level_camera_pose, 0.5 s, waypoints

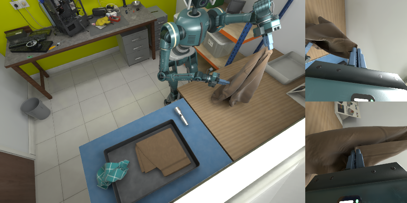R 507 820 674, 94 4 -33, 4 -100 1, 3. L 590 499 643, 31 67 -67, 14 -73 -67, 2. Base. Camera 1021, -4 84 54, 100 4 0
R627705419594504467504400501003 L647625411531567433514427433002 B500500500

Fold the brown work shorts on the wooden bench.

R615699412596518478522403513000 L652628414530570435518429432000
